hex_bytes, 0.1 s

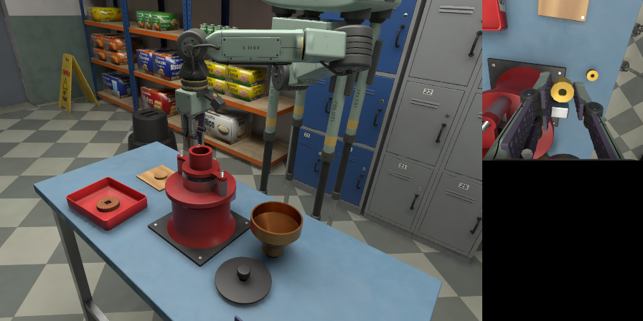R -105 344 732, -1 100 0, 55 0 84, 26. Camera 512, 2 47 88, 100 -5 0

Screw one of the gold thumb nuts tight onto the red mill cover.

7CF74870C80080270CFF6
